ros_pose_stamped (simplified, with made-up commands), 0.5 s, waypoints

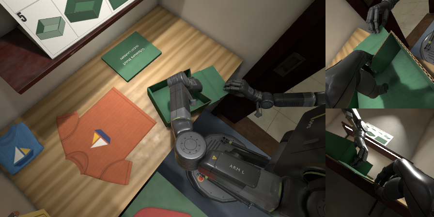R 349 -181 8, 83 31 -47, 44 16 88, 2, tips 15 40 123, 21 56 125, 4 59 125, -12 59 121, -28 56 109. L 470 -20 24, 0 0 -100, 37 93 0, 36, tips 15 -21 124, 22 -73 125, 4 -73 126, -13 -73 122, -27 -75 109. Base. Camera 368 413 857, 19 -31 -93, -76 -64 6
right_pose: {position: {x: 0.3489, y: -0.1807, z: 0.0077}, orientation: {x: 0.488, y: 0.704, z: 0.425, w: 0.294}}
right_gripper: {position: 0.0022}
right_thumb: {thumb_x: 0.0151, thumb_y: 0.0400, thumb_z: 0.1225}
right_index: {index_x: 0.0209, index_y: 0.0559, index_z: 0.1246}
right_middle: {middle_x: 0.0039, middle_y: 0.0585, middle_z: 0.1249}
right_ring: {ring_x: -0.0123, ring_y: 0.0592, ring_z: 0.1212}
right_little: {little_x: -0.0275, little_y: 0.0558, little_z: 0.1095}
left_pose: {position: {x: 0.4702, y: -0.0202, z: 0.0238}, orientation: {x: 0.187, y: 0.982, z: -0.001, w: 0.000}}
left_gripper: {position: 0.0365}
left_thumb: {thumb_x: 0.0151, thumb_y: -0.0212, thumb_z: 0.1241}
left_index: {index_x: 0.0216, index_y: -0.0727, index_z: 0.1253}
left_middle: {middle_x: 0.0037, middle_y: -0.0727, middle_z: 0.1256}
left_ring: {ring_x: -0.0127, ring_y: -0.0730, ring_z: 0.1219}
left_little: {little_x: -0.0272, little_y: -0.0749, little_z: 0.1089}
base: {forward: 0.0000, left: 0.0000, turn_left: 0.000}

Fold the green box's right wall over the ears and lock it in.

right_pose: {position: {x: 0.3489, y: -0.1810, z: 0.0073}, orientation: {x: 0.488, y: 0.705, z: 0.423, w: 0.293}}
right_gripper: {position: 0.0000}
right_thumb: {thumb_x: 0.0157, thumb_y: 0.0461, thumb_z: 0.1205}
right_index: {index_x: 0.0205, index_y: 0.0501, index_z: 0.1226}
right_middle: {middle_x: 0.0040, middle_y: 0.0569, middle_z: 0.1235}
right_ring: {ring_x: -0.0123, ring_y: 0.0596, ring_z: 0.1206}
right_little: {little_x: -0.0278, little_y: 0.0563, little_z: 0.1095}
left_pose: {position: {x: 0.4706, y: -0.0195, z: 0.0241}, orientation: {x: 0.186, y: 0.983, z: -0.001, w: 0.001}}
left_gripper: {position: 0.0359}
left_thumb: {thumb_x: 0.0151, thumb_y: -0.0212, thumb_z: 0.1239}
left_index: {index_x: 0.0205, index_y: -0.0715, index_z: 0.1253}
left_middle: {middle_x: 0.0038, middle_y: -0.0725, middle_z: 0.1255}
left_ring: {ring_x: -0.0127, ring_y: -0.0724, ring_z: 0.1215}
left_little: {little_x: -0.0278, little_y: -0.0751, little_z: 0.1095}
